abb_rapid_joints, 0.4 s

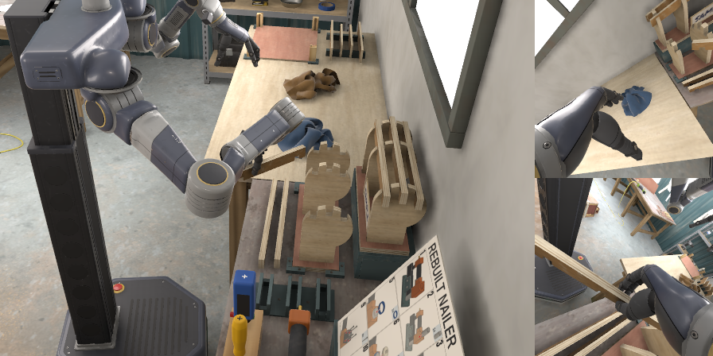R joints 43 75 -87 93 110 -82 -73, 392 -93 971, 0 0 -100, -52 86 -1, 10, tips 15 34 124, 24 59 125, 6 59 125, -10 43 56, -22 42 51. L joints -104 -66 130 131 69 -107 34, 371 287 1103, 0 0 -100, -100 0 0, 96, tips 15 12 123, 21 -106 124, 4 -106 125, -13 -107 122, -28 -104 102. Torso joints 611. Base. Camera 290 -1307 1816, 10 81 -58, 99 -10 3
T_ROB_R: MoveAbsJ [42.7,75.3,-86.8,92.8,110.3,-82.4,-73.2], vmax, fine, tool0;
T_ROB_R: g_MoveTo 10.0;
T_ROB_R: Set_thumb [14.7,34.1,124.3];
T_ROB_R: Set_index [24.1,59.2,125.1];
T_ROB_R: Set_middle [5.7,59.1,125.3];
T_ROB_R: Set_ring [-9.9,43.1,55.7];
T_ROB_R: Set_little [-22.1,41.8,50.9];
T_ROB_L: MoveAbsJ [-104.1,-66.4,130.4,130.7,68.7,-106.8,33.7], vmax, fine, tool0;
T_ROB_L: g_MoveTo 96.0;
T_ROB_L: Set_thumb [15.0,12.0,123.1];
T_ROB_L: Set_index [21.1,-105.7,124.2];
T_ROB_L: Set_middle [4.0,-106.2,125.3];
T_ROB_L: Set_ring [-12.5,-106.9,121.5];
T_ROB_L: Set_little [-28.1,-104.4,102.2];
Set_torso [611.5];
Set_base [0.0,0.0,0.0];

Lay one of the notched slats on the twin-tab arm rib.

T_ROB_R: MoveAbsJ [49.4,80.3,-83.1,101.4,107.7,-72.1,-46.7], vmax, fine, tool0;
T_ROB_R: g_MoveTo 0.0;
T_ROB_R: Set_thumb [16.7,50.1,119.2];
T_ROB_R: Set_index [22.1,51.2,122.1];
T_ROB_R: Set_middle [5.4,51.4,121.7];
T_ROB_R: Set_ring [-9.9,42.6,55.9];
T_ROB_R: Set_little [-21.6,41.6,51.0];
T_ROB_L: MoveAbsJ [-104.1,-66.4,130.3,130.7,68.6,-106.8,33.7], vmax, fine, tool0;
Set_base [0.1,-0.1,0.0];
